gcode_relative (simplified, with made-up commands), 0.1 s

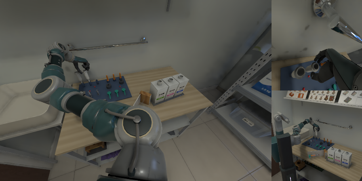R 534 -658 167, -1 1 -100, -31 -95 0, 39, tips 15 19 124, 24 73 125, 6 74 125, -10 41 66, -22 39 60. Base. Head -84 45. Camera 62 -86 566, 7 -70 -71, -99 -10 0

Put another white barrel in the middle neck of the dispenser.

G91 G1 X-0.2 Y-0.2 Z-4.7 A0.0 B0.0 C0.0 S31.6
M100 (thumb) 0.0 1.4 0.0
M100 (middle) 0.0 -1.4 0.0
